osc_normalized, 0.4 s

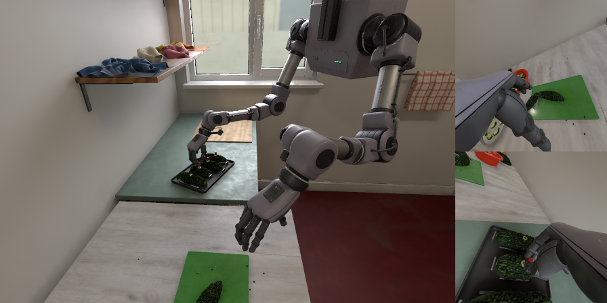R 587 -199 81, -1 6 -100, 95 31 0, 4, tips 14 37 124, 21 56 125, 5 55 126, -12 43 55, -28 40 51. L 592 425 239, 0 0 -100, -100 0 0, 96, tips 15 12 123, 26 -105 124, 5 -106 125, -16 -106 122, -40 -102 103. Base. Camera 811 782 674, -31 -82 -47, -93 37 -3

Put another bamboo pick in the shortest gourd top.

[0.013, -0.005, -0.035, 0.000, 0.000, 0.000, 1.00, 0.000, 0.000, 0.000, 0.000, 0.000, 0.000, 0.000, 0.000, 0.000, 0.000, 0.000, 0.000, 0.000, 0.000, 0.000, 0.000, 0.000, 0.000, 0.000, 0.000, 0.000, -1.00, 0.000, 0.000, 0.000, 0.000, 0.000, 0.000, 0.000, 0.000, 0.000, 0.000, 0.000, 0.000, 0.000, 0.000, 0.000, 0.000, 0.000, 0.000]
